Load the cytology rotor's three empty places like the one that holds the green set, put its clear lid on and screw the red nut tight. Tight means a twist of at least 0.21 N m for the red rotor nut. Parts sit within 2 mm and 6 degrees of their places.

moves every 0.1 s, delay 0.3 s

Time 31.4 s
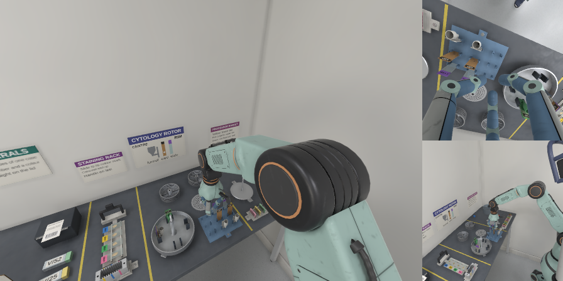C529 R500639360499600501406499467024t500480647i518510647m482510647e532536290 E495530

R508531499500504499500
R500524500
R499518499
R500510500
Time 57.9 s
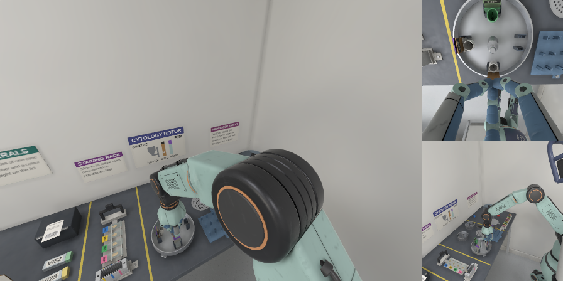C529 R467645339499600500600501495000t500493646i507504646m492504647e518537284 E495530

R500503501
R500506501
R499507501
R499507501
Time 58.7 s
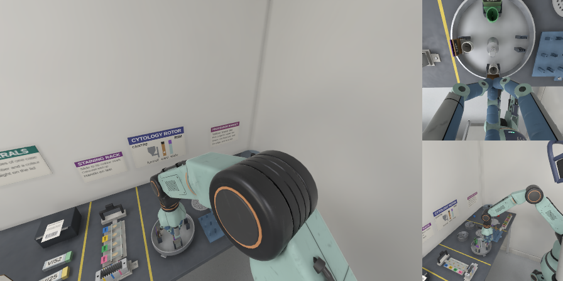C529 R466648339499600500600501495000t500493646i507504647m492504648e517538285 E495530

R500501500
hold
hold
Rt500503499i497500499m505496498
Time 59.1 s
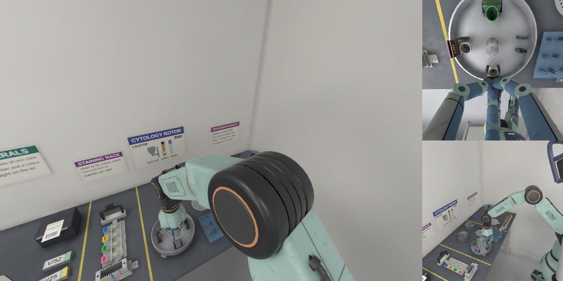C529 R466649339499600500600501495000t500493646i507504647m492504647e516539286 E495530

Rt500501500i499500500m501500500
Rt500498500i502501500m498501500
Rt500496499i504502499m496502499
Rt500489499i509506499m491505498
Rt500488500i510506500m490506499
Rt500492500i507504500m493504499
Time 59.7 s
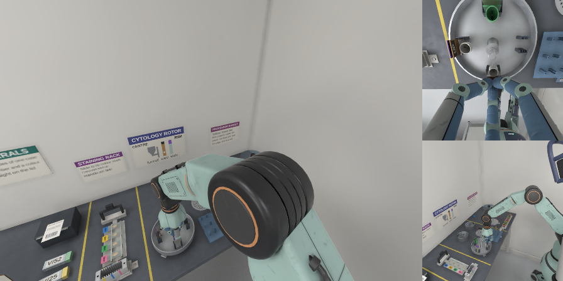C529 R466649339499600500600501495003t500491647i508504647m491506648e516539286 E495530

Rm497501500
hold
Rm501500500
R500499500
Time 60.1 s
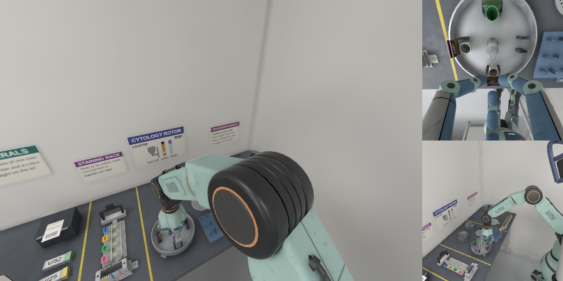C529 R466649339499600500600501495025t500480646i518510646m482510646e516539286 E495530

R500497500
R500495500
R500494500
R500495500
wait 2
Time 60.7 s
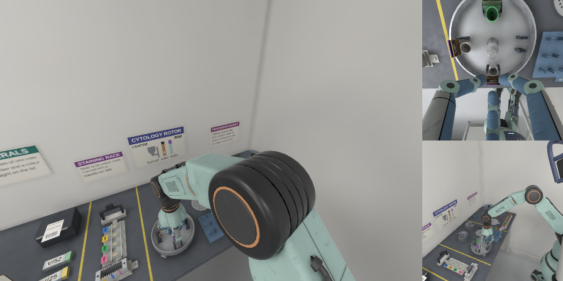C529 R466648339499600500600501495025t500480646i518510646m483510646e517539285 E495530

hold
R508494504500497500500
R518489508500492500500
R527489511500480500500
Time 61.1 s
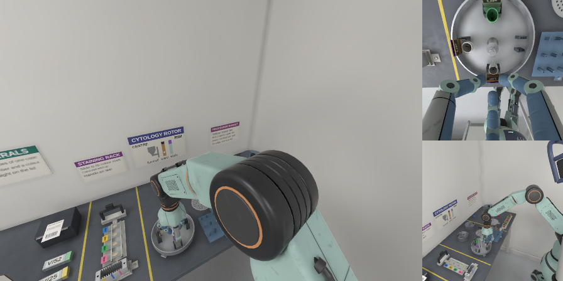C529 R466647339499600500600501495024t500480646i518510646m483510646e517538285 E495530

R532493513500468500500
R532495514499460500500
R530498513499455500500
R528498512500452500500
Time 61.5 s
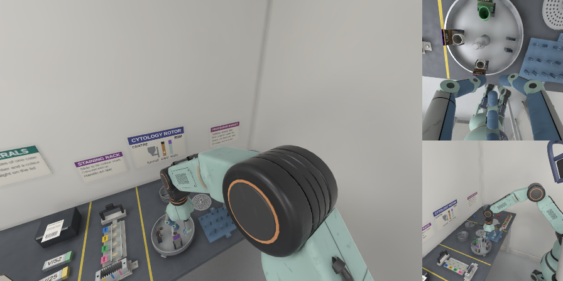C529 R473643342499600500599501511024t500480646i518510646m483510646e521536285 E495530

R528498511500453500500
R528499512500453500500
R528500512500452500500
R528501512500452499500
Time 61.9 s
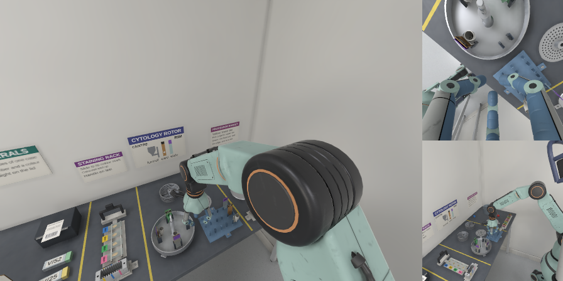C529 R487642348499600499572501569024t500480646i518510646m483510646e527534286 E495530

R527501511500453499500
R527501511500453500500
R528501512500453500500
R528503512501452500500
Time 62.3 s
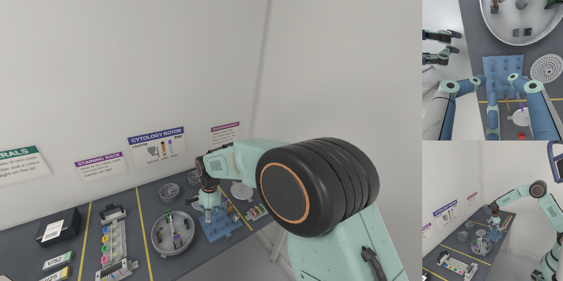C529 R501642354501600499500501600024t500480646i518510646m483510646e532534287 E495530

R528504512501452500500
R528505511500452500500
R528508512500453500500
R531516513500456500500
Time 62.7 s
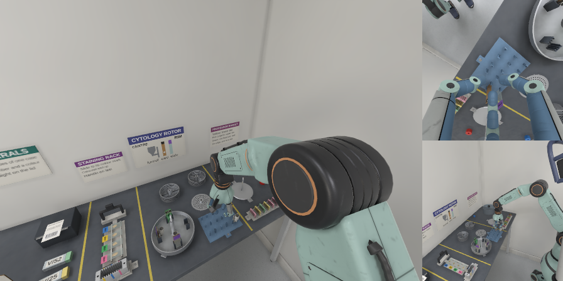C529 R513643359500600501434500576025t500480646i518510646m483510646e537534289 E495530

R530523513500463500500
R520529508500477500500
R509530504501490500500
R502525501
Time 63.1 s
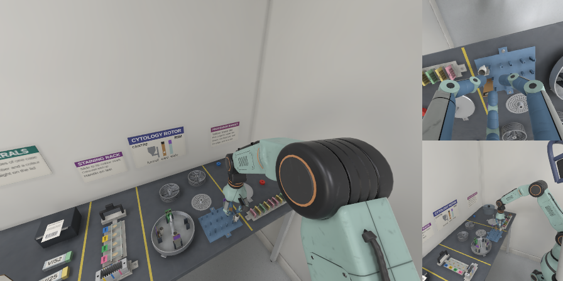C529 R526648364500600501402500518025t500480646i518510646m483510646e541536293 E495530

R500519500
R500510499
hold
hold
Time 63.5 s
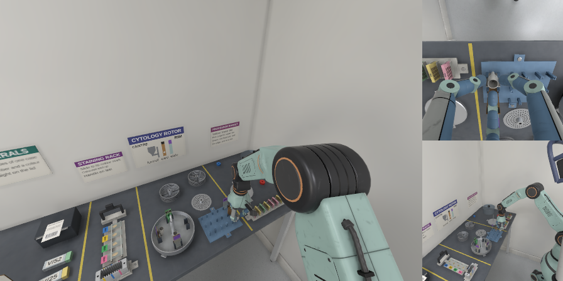C529 R530660366500600501400499503024t500480646i518510646m483510646e543542299 E495530

hold
Rt500504500i496498500m503498500
hold
Rt500504500m503498500
Rt500504500i496498500m504498500
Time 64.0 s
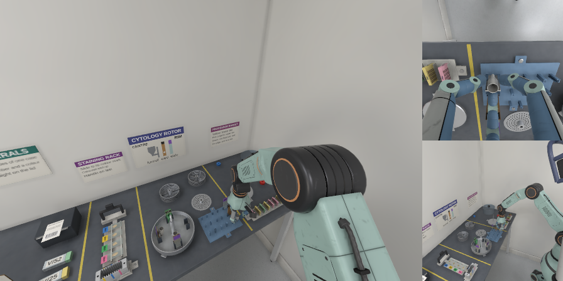C529 R530661366500600501400500504024t500480646i518510646m483510646e542543300 E495530

Rt500499500i501500500m504498500
Rt500501499i499499499m501499499
Rt500505497i493496496m506496496
Rt500510496i487493493m510494494
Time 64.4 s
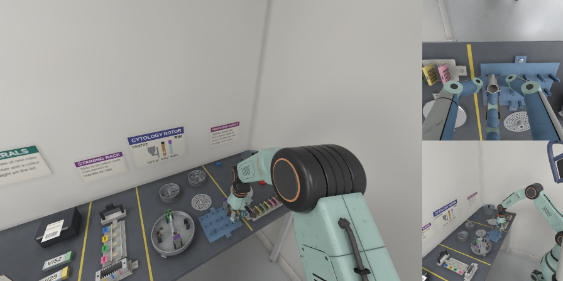C529 R530661366500600501400500504017t500484647i515509647m486509647e542543300 E495530

R500499500t500509497i489494495m509495496
R500492500t500508497m508495496
R500483500
R498475500500501500500i490493495
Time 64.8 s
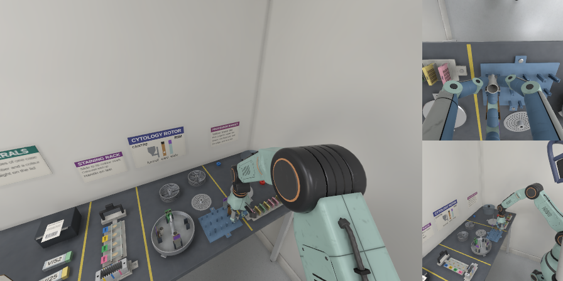C529 R530661366500600501400500504015t500484646i514508646m487508646e542543300 E495530

R494469500500504500500
R481467498499515500500
R468468496499527500500
R458476495500536500500i490493494m510495495
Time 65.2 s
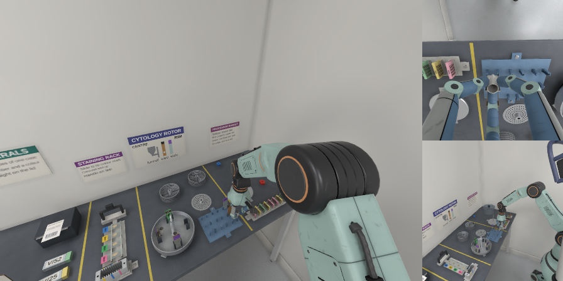C529 R529653366500600501400500505015t500485646i514508646m487508646e543540297 E495530

R452485494500541500500t500509496i488492493m511494494
R450493494499543500500t500510495i487491492m512493493
R449497494499544500500t500511495i486490492m513493493
R449499493499545501500
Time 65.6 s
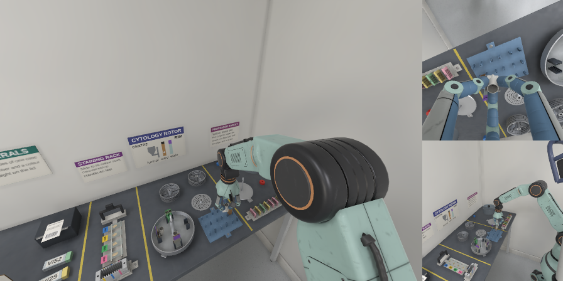C529 R514641364500600501412499547015t500485646i514508646m487508646e539536292 E495530

R449500493500544501500
R451502493500539500500
R453504494500534501500
R460506495500523501500
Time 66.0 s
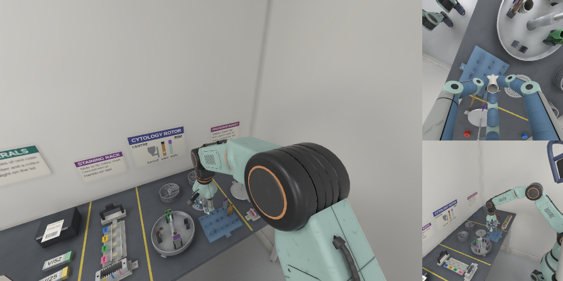C529 R492639361500600500459500591014t500485646i514508646m488507646e529538292 E495530

R470507496500512501500
R484511498t500509496i488492494m510495495
R495513499501501500500t500507497i491493495m507496496
R499509500
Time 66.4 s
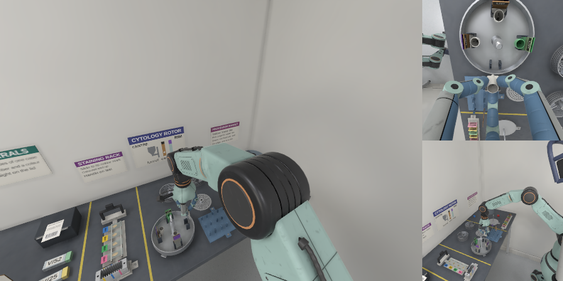C529 R475641359500600500499500600014t500485646i514508646m488507646e520544293 E495530

hold
Rt500508496
hold
R500501500
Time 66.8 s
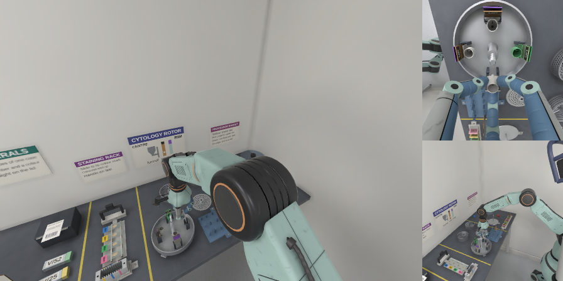C529 R470646358499600500503500600015t500484646i514508646m487508646e517547294 E495530

R500504499
R500506499
R500507500
R500506500
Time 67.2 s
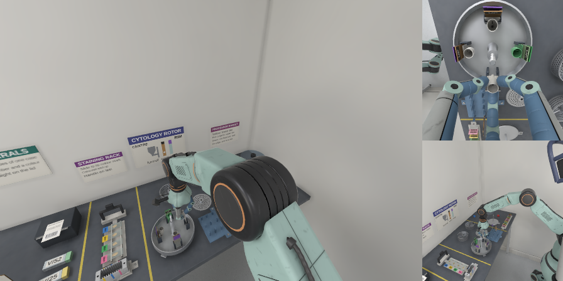C529 R470646358499600500503500600015t500485646i514508646m487508646e517547294 E495530

R500506500
R500506500
hold
hold
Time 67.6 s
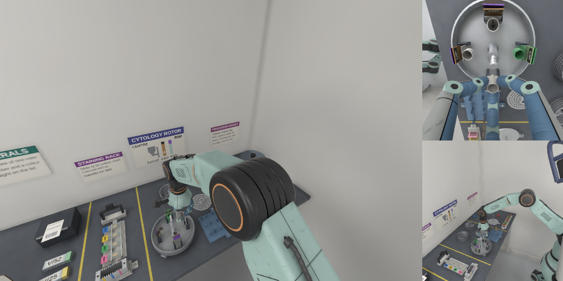C529 R470649358499600500503500600015t500485646i514508646m487508646e516547294 E495530

hold
R501505500
R501509501
R501511501
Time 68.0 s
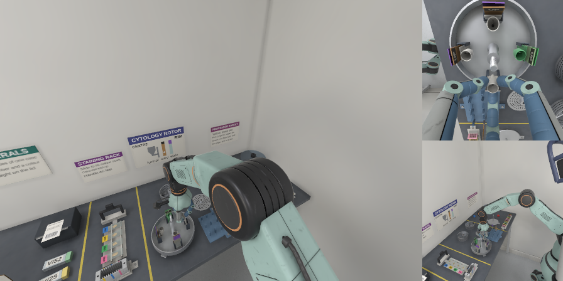C529 R470650358499600500503500600015t500485646i514508646m487508646e516548295 E495530

R501511501
R500510500i490492494
R500508500
R500506500
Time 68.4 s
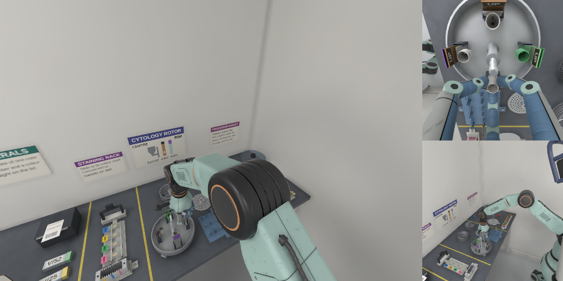C529 R471654358499600500503500600015t500485646i514508646m487508646e516549296 E495530

R500504500
hold
Rt501509496i489491494m508495496
Rm509495496
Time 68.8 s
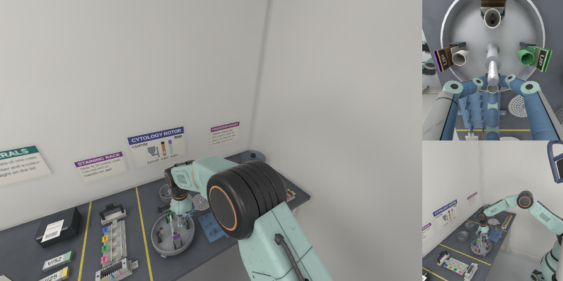C529 R471657358499600500503500600015t500484646i514508646m487508646e515551297 E495530

Ri489491493
Rt500507497i491493495m507496497
Rt500502499i497498499m502499499
Rt500499500i501501500m499501500
Rt500497500i503502500m497502500
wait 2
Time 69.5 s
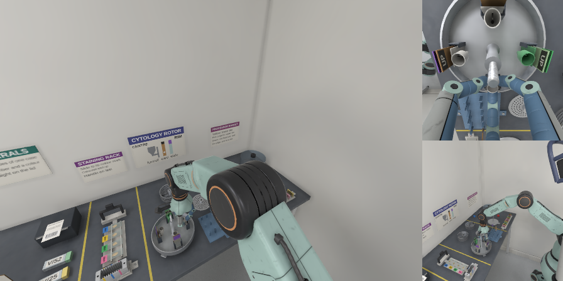C529 R471657358499600500503500600015t500484646i514508646m487508646e515551297 E495530

hold
Rt500499500m499501500
R500498500m498501500
R500489500
R501480500
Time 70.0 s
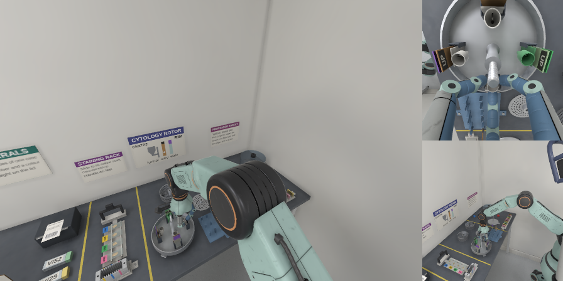C529 R471657358499600500503500600022t500481646i517510646m484509646e515551297 E495530

R507477503500498500500
R514479508499494500500
R525485515499484500500
R535491521500472500500
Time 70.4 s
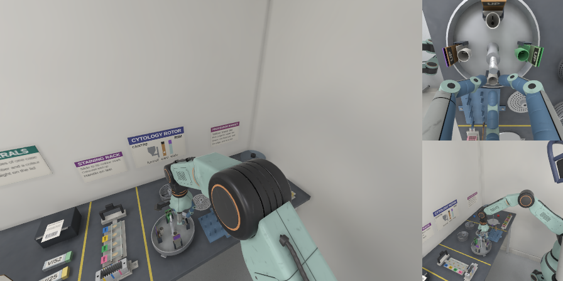C529 R471651358499600501502499600023t500480646i517510646m483510646e516549296 E495530

R539495522500463500500
R540497522500457500500
R540499523500455499500
R540501523500455499500
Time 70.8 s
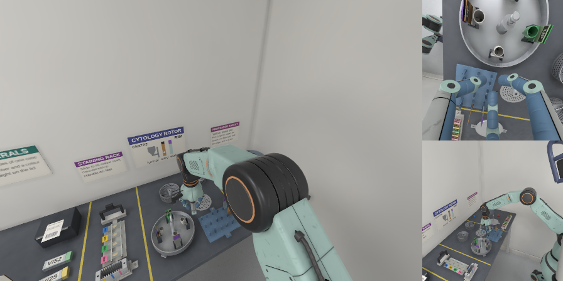C529 R483646365499600500472500596024t500480646i517510646m483510646e522547296 E495530

R540502523501454500500
R540503523501455500500
R539506522501460500500
R536511520500468500500
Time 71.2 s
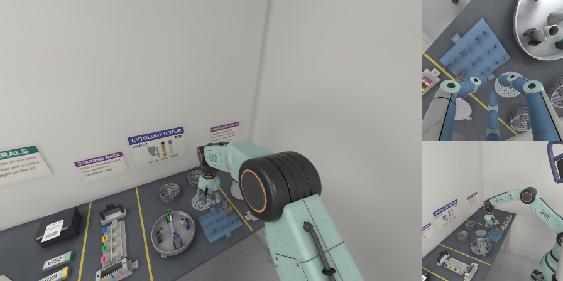C529 R501645375500600500418500558024t500480646i517510646m483510646e529548301 E495530

R526515515500480499500
R515519508501491499500
R506519503
R502516501
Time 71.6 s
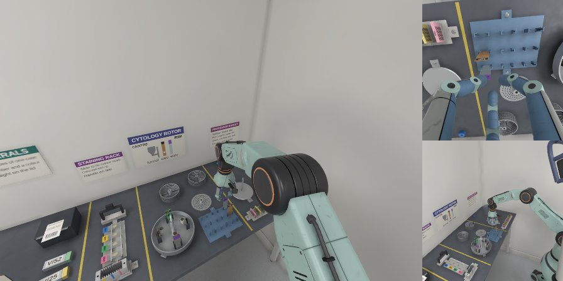C529 R517649384499600500400499508024t500480646i517510646m483510646e536552306 E495530

R500509500
R499503500
hold
hold
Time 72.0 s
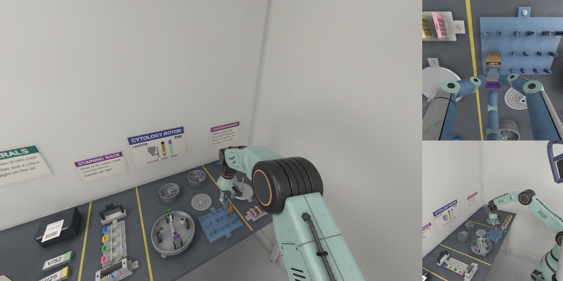C529 R519656386500600501400500503024t500480646i517510646m483510646e537556309 E495530

R500500500t500504500i496498500m503498500
hold
Rt500504500i496498500m503498500
Rt500504500i496497500m504498500
Rt500504500i496497500
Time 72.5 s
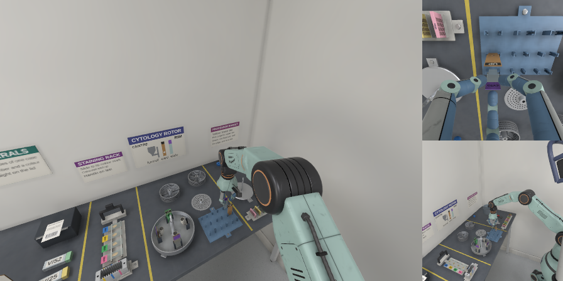C529 R519656386500600501400500503022t500481646i517510647m483510646e537556309 E495530

Rt500504500i496497500m504498500
Rt500504500i495498500m504498500
Rt500504500i495498500m504498500
Rt500504500i495498500m504498500
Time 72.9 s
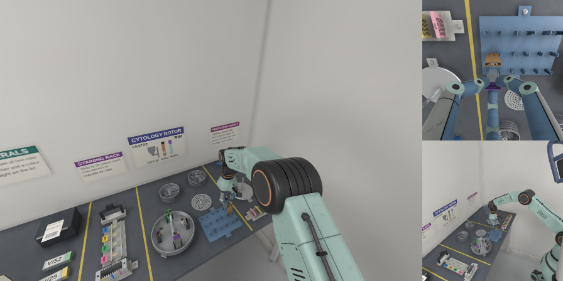C529 R519656386500600501400500503012t500487646i512506647m487508646e537556309 E495530

Rt500505500i496497500m504497500
Rt500505500i499499499m499500500
Rt500503498i495497496m504497497
Rt500505496i491495494m508495495
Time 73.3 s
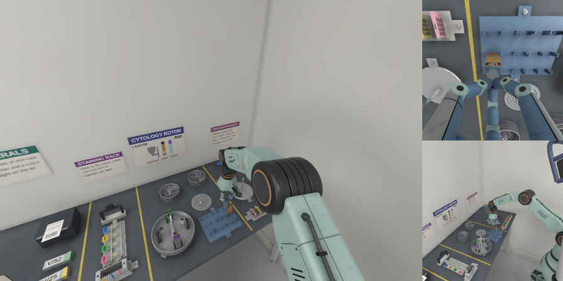C529 R519656386500600501400500503003t500491647i507504647m491506647e537556309 E495530

hold
R500499500t500505497
R500492500
R500482500
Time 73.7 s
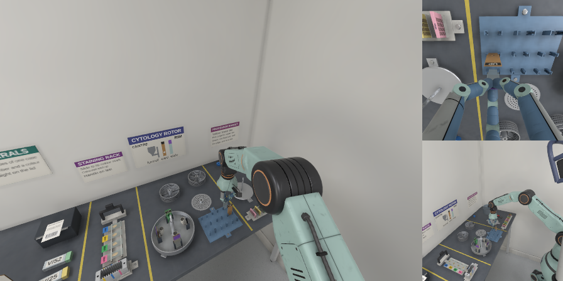C529 R519656386500600501400500503001t500493646i506504647m491505646e537556309 E495530

R499473499500502500500
R496466498499506500500
R487463493499519500500
R477462487500532500500
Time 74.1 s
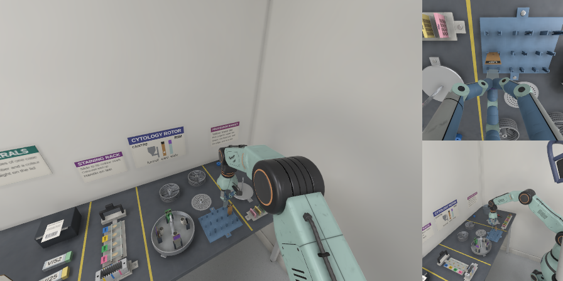C529 R519653386500600501400500503000t500492646i506503646m491505646e537555308 E495530

R468469482500540500500
R462480479499544500500
R458490477499545500500
R457496476500546500500
